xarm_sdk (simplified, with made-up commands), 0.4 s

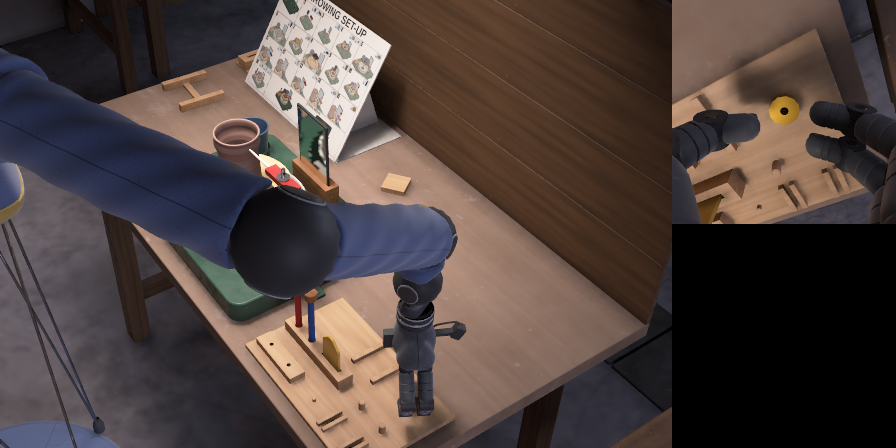R 618 -605 813, -1 0 -100, -48 -88 1, 39, tips 0 -31 159, 15 30 160, -15 30 160. Base. Camera -58 -1430 2106, 41 64 -65, 84 -54 0
arm.set_servo_cartesian([617.7, -604.8, 812.7, 179.7, 0.2, -28.7])
arm.set_gripper_position(215)
arm.move_thumb(0.0, -31.2, 158.7)
arm.move_index(15.2, 29.8, 160.1)
arm.move_middle(-15.2, 29.9, 160.1)
base.move(0.0, 0.0, 0.0)

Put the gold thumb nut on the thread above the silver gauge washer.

arm.set_servo_cartesian([620.8, -602.2, 793.9, 180.2, -0.5, -28.7])
arm.set_gripper_position(213)
arm.move_index(15.2, 29.8, 160.0)
arm.move_middle(-15.2, 30.0, 160.0)
